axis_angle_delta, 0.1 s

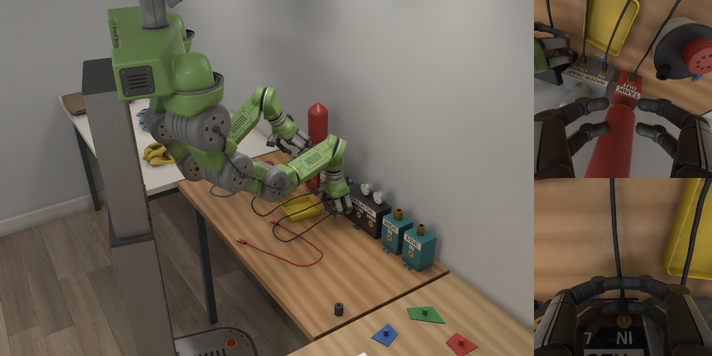R 543 73 37, 8 1 -100, -24 97 -1, 0, tips 19 -6 128, 18 5 127, -18 11 130, -18 -12 130. L 475 268 194, 48 9 -87, -48 86 -18, 34, tips 18 25 130, 18 -25 130, -18 -24 131, -18 25 130. Base. Camera -49 -1303 1061, 22 83 -51, 96 -28 -5

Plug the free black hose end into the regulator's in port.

right position: 0.8 0.3 0.3; rotation: 0.51 -0.86 -0.05 0.3; thumb: 0.0 1.8 -1.5; index: 0.0 -2.7 -2.3; middle: 0.0 -3.4 -2.8; ring: 0.0 3.4 -2.8
left position: 0.0 -0.1 -0.1; gripper: 3.3; index: 0.0 0.0 0.0; middle: 0.0 0.0 0.0; ring: 0.0 0.0 0.0
base: 0.0 0.0 0.0
